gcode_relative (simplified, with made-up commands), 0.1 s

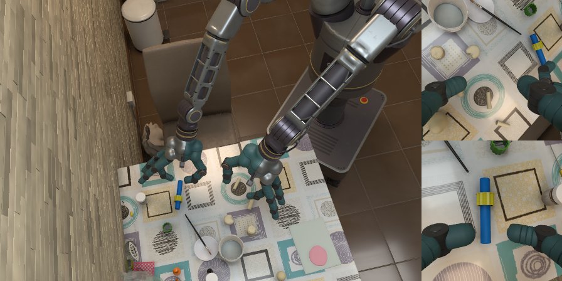R 983 -324 95, 52 6 -85, 47 -86 22, 42, tips 0 -37 209, 37 150 218, 0 33 212, -37 147 220. L 919 -56 256, 38 -26 -89, 3 -96 29, 75, tips 0 53 232, 37 -164 207, 0 -50 235, -37 -164 207. Camera 1369 235 1669, -35 -31 -89, -55 83 -7

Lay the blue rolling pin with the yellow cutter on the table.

T1 G91 G1 X-9.0 Y0.8 Z13.2 A0.0 B0.0 C0.0 S73.1
T1 M100 (thumb) 0.0 -7.6 6.6
T1 M100 (index) 0.0 0.8 -1.8
T1 M100 (middle) 0.0 6.8 8.4
T1 M100 (ring) 0.0 1.8 -2.1
T2 G91 G1 X0.0 Y0.0 Z0.0 A0.0 B0.0 C0.0 S75.6
